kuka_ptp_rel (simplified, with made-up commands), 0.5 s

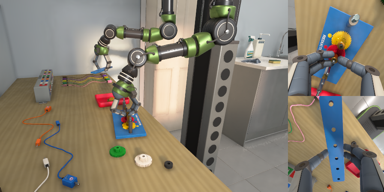R joints 20 -11 105 -15 -58 -156, 424 -368 145, -2 1 -100, -77 64 2, 33, tips 0 -26 145, 12 25 146, -12 25 146. L joints -13 -8 86 -17 -48 -152, 435 158 46, -11 1 -99, 99 12 -10, 5, tips 0 11 129, 12 -12 130, -12 -10 130. Torso joints 835. Base. Camera 649 807 374, -38 -86 -33, -92 40 2

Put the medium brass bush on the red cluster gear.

R: GRIP(18.3)
L: PTP_REL {A1 0.95, A2 -0.95, A3 6.36, A4 1.41, A5 -5.24, A6 -2.23}
L: GRIP(12.3)
L: SET_thumb({thumb_x 0.0, thumb_y 6.9, thumb_z 2.3})
L: SET_index({index_x 0.0, index_y -6.4, index_z 1.4})
L: SET_middle({middle_x 0.0, middle_y -6.1, middle_z 1.4})
